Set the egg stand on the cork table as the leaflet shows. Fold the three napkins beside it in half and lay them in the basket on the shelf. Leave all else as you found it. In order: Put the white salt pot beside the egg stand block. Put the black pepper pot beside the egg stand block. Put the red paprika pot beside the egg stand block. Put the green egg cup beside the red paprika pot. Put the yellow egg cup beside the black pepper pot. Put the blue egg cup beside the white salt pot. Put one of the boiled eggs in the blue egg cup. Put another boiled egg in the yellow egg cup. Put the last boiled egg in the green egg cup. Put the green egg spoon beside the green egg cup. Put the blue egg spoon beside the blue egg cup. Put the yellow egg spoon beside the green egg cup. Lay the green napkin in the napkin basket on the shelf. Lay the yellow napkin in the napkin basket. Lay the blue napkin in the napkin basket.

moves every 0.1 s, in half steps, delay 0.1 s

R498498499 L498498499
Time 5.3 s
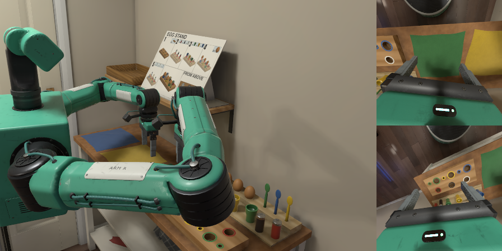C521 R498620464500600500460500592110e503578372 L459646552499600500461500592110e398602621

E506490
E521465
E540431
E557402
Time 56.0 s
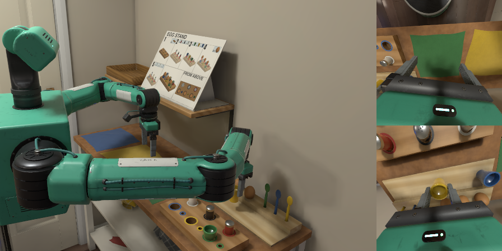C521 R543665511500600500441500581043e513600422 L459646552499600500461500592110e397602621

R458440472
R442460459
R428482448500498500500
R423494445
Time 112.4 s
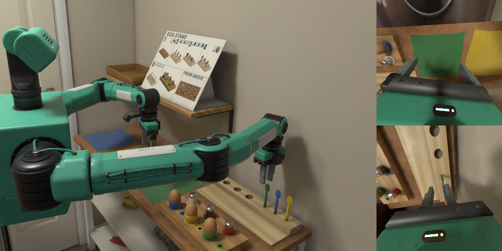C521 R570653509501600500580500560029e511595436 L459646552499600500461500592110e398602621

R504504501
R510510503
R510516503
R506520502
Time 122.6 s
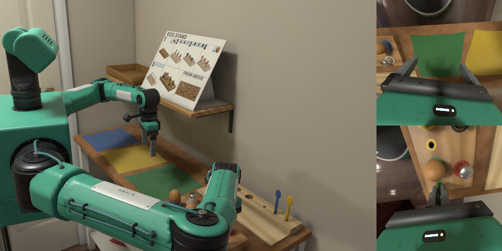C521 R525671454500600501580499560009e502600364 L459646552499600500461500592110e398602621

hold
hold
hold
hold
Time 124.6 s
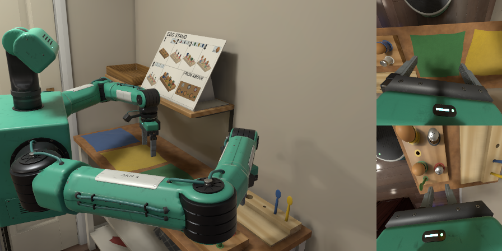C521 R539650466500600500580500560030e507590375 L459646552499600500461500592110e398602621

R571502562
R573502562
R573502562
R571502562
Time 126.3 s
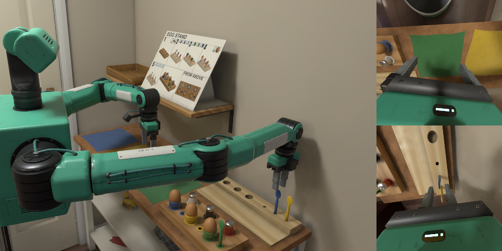C521 R580654501500600500580500560030e510597438 L459646552499600500461500592110e398602621

hold
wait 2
R495498494
hold
R497498497
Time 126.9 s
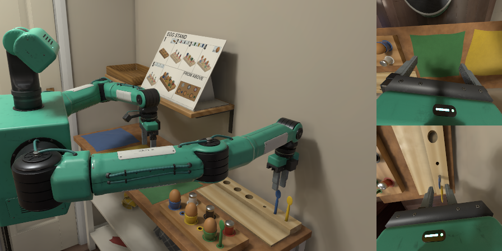C521 R580654500500600500580500560030e511597437 L459646552499600500461500592110e398602621

hold
hold
R499506496
R499516496
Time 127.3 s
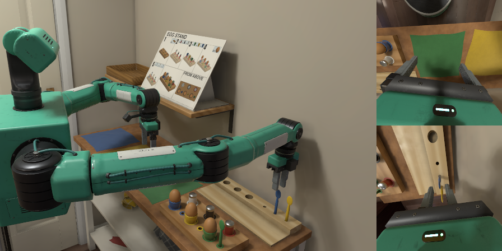C521 R580654500500600500580500560030e511597437 L459646552499600500461500592110e398602621

R499522496
R499524496
R497526497
R497530497
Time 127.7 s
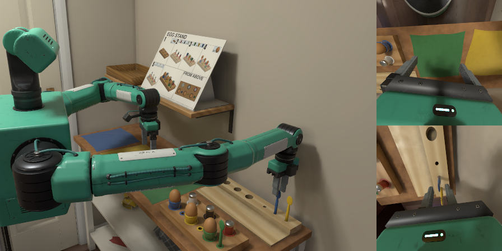C521 R580659500500600500580500560030e510599438 L459646552499600500461500592110e398602621

R497530497
R497528497
R497528497
R497530497
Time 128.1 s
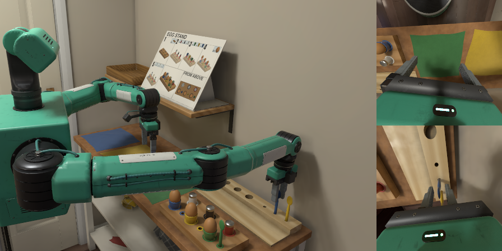C521 R580666500500600500580500560030e510603438 L459646552499600500461500592110e398602621

R497526497
R497518497
R497508497
hold
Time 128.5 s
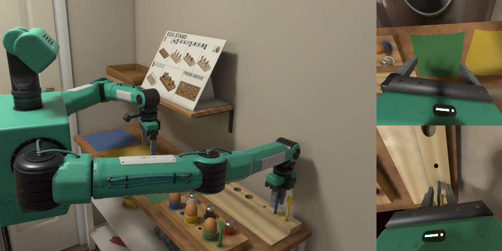C521 R580672500500600500580500560030e510606439 L459646552499600500461500592110e398602621

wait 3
R497498497500500500496
R496498499500500500493
hold
R494498498500500500493
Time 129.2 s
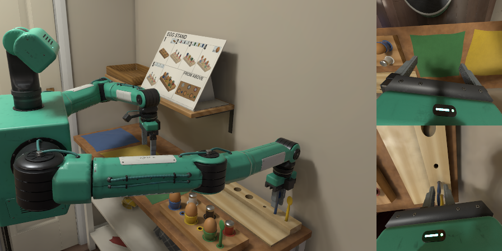C521 R580672500500600500580500561023e510606439 L459646552499600500461500592110e398602621

hold
R497498497501500498494
hold
R497498497500500500497
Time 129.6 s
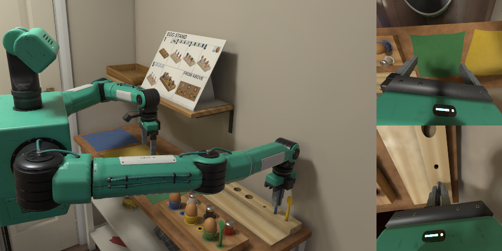C521 R580672500500600500580500560010e510606439 L459646552499600500461500592110e398602621

hold
R497498497500500500497
R497498497500500500497
hold
hold
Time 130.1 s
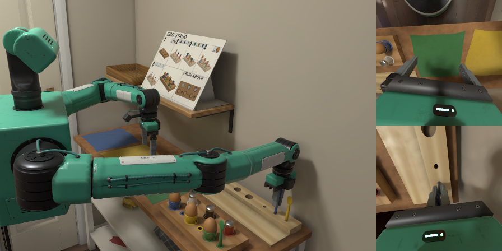C521 R580672500500600499580500560009e510606439 L459646552499600500461500592110e398602621

R497488497500500500497
R497476497
R497470497
R497470497
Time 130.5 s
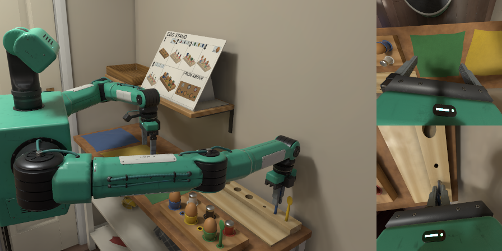C521 R580669500500600499580501560009e510605439 L459646552499600500461500592110e398602621

R495470496
R490472497
R479472493
R464470489
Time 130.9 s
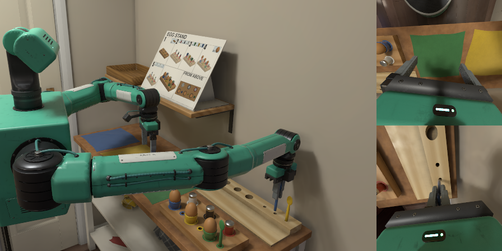C521 R579663500500600499580500560009e511602437 L459646552499600500461500592110e398602621

R450464486
R439462487e508470442
R429464493
R420470500
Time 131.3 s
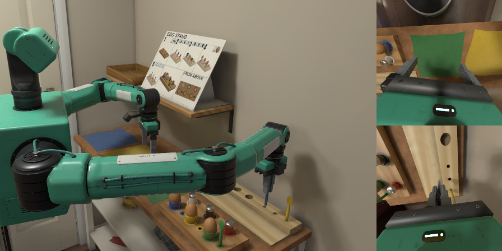C521 R568656498500600499580500560009e513596423 L459646552499600500461500592110e397602621

R415476509
R412482512
R412484514
R412486514500500500500
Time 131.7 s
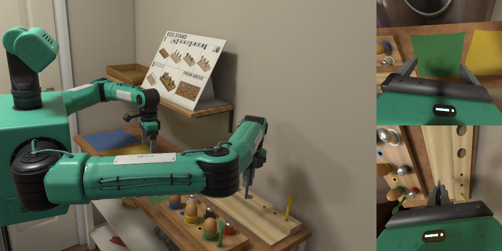C521 R549652500500600500580500560009e514592414 L459646552499600499461500592110e397602621

R411486516
R411486516
R412486514
R413486511
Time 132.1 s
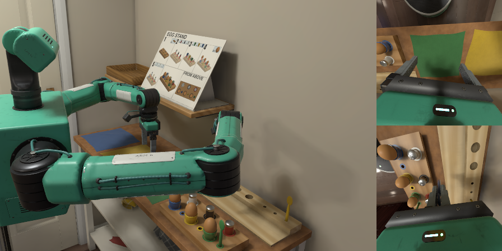C521 R530649503501600500580500560009e513589411 L459646552499600500461500592110e398602621

R411488502
R411492489
R416498474e498492479
R421504463
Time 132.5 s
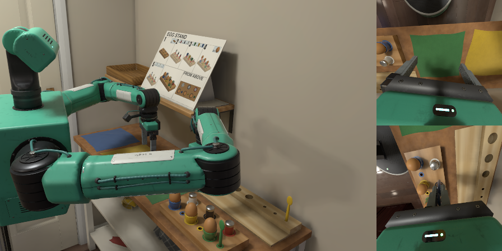C521 R511647503501600500580500560009e513588410 L459646552499600499461500592110e398602621

R432506462
R447510467
R463518476
R478526485
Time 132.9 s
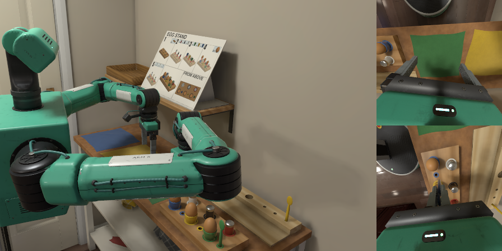C521 R497649495500600500580500560009e513587404 L459646552499600500461500592110e398602621

R488530492
R493534496
R497534497
R499532497
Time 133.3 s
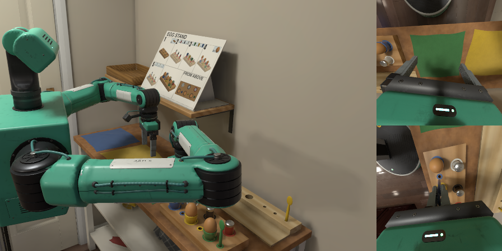C521 R495656494500600500580500560009e513591403 L459646552499600500461500592110e398602621

R501528498
R498524499
R498512499
hold
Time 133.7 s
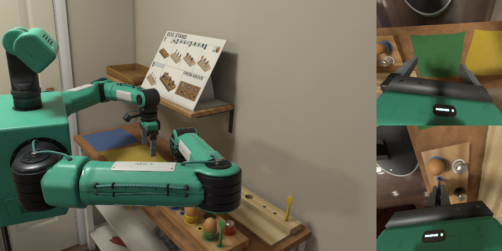C521 R495662494500600500580501560009e513594403 L459646552499600500461500592110e398602621

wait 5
R500500500
hold
hold
R499498497
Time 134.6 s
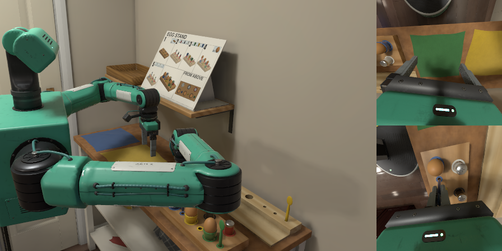C521 R495663494500600500580500560009e513595403 L459646552499600500461500592110e398602621

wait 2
R498504499
R498510499
R499512497
R499512497
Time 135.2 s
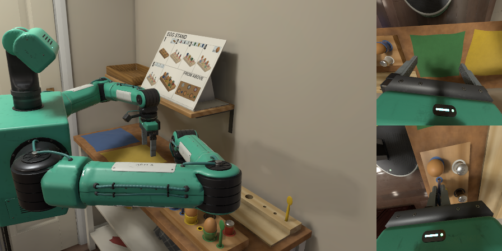C521 R495664494500600500580500560009e513595403 L459646552499600500461500592110e398602621

R499512497
R498512499
R498512499e501502504
R499512497
